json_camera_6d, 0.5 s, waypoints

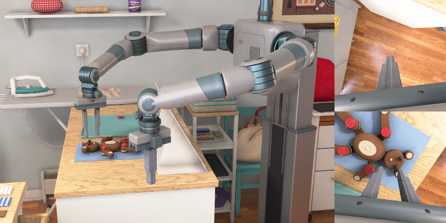R -328 95 1993, 0 96 29, -90 12 -41, 38. L -52 217 1461, 1 96 29, 81 -18 57, 0. Base. Camera 736, -1 -96 -29
{"right": {"position": [-0.328, 0.095, 1.993], "rotation": [0.431, 0.259, -0.864, -0.902, 0.120, -0.414], "gripper": 0.038}, "left": {"position": [-0.052, 0.217, 1.461], "rotation": [-0.593, -0.227, 0.773, 0.805, -0.177, 0.566], "gripper": 0.000}, "base": [0.000, 0.000, 0.000]}

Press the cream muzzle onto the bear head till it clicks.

{"right": {"position": [-0.225, 0.027, 2.145], "rotation": [0.033, 0.284, -0.958, -0.999, 0.015, -0.030], "gripper": 0.038}, "left": {"position": [-0.052, 0.216, 1.461], "rotation": [-0.593, -0.225, 0.773, 0.805, -0.177, 0.566], "gripper": 0.000}, "base": [0.000, 0.000, 0.000]}
